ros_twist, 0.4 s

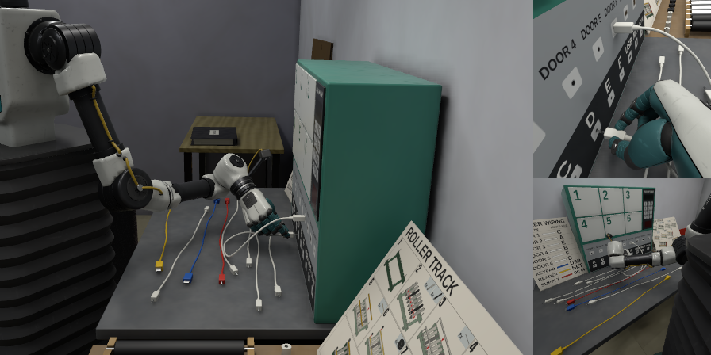R 364 -521 871, 42 -53 -74, -78 -62 0, 1, tips 16 36 124, 16 60 125, 7 45 63, -10 43 56, -22 42 51. Base. Camera -676 -1223 1386, 77 57 -28, 60 -80 2

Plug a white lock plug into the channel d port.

twist: {linear: {x: 0.007, y: -0.009, z: 0.001}, angular: {x: 0.00, y: -0.02, z: -0.04}}
gripper: {position: 0.000}
thumb: {thumb_x: 0.001, thumb_y: -0.003, thumb_z: 0.002}
index: {index_x: -0.001, index_y: 0.003, index_z: 0.001}
middle: {middle_x: 0.000, middle_y: 0.000, middle_z: 0.000}
ring: {ring_x: 0.000, ring_y: 0.000, ring_z: 0.000}
little: {little_x: 0.000, little_y: 0.000, little_z: 0.000}
cmd_vel: {linear: {x: 0.000, y: 0.000}, angular: {z: 0.000}}
